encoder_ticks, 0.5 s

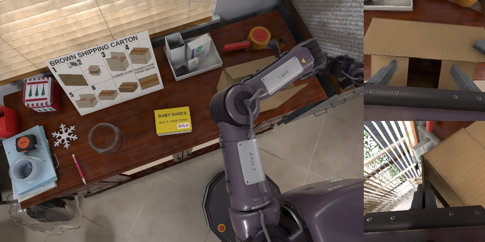R joints 57 63 -79 94 -11 21 -1, 608 -155 224, 52 78 -34, -54 -2 -84, 3. L joints 103 1 -107 76 -73 1 -13, 554 -48 237, 27 1 -96, 2 -100 0, 110. Torso joints 766. Base. Camera 231 367 1065, 26 -7 -96, -24 -97 0
2697,2761,1148,3115,1924,2282,2040,3,3219,2059,835,2914,1213,2061,1902,110,766,0,0,2048

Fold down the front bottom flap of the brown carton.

2669,2762,1144,3115,1979,2286,1997,0,3291,2193,863,3125,1269,2028,1832,55,765,0,0,2048
